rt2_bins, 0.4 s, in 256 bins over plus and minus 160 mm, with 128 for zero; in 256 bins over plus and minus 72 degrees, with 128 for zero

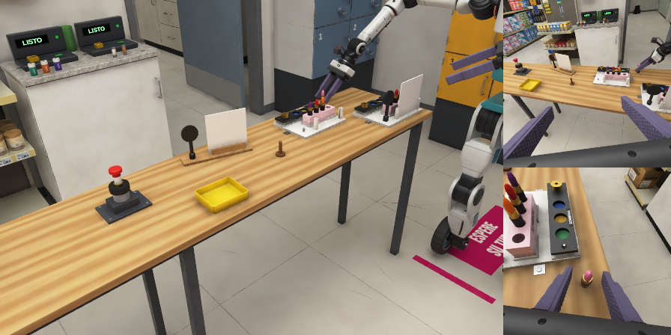R 424 -681 839, 58 -19 -79, -31 -95 0, 56. L 573 -57 1130, 32 -80 -50, -93 -37 0, 128. Base. Camera 1759 490 1531, -53 -68 -51, -77 64 -4

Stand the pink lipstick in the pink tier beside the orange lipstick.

0 128 129 128 128 127 128 224 128 128 128 128 128 128 0 128 128 128
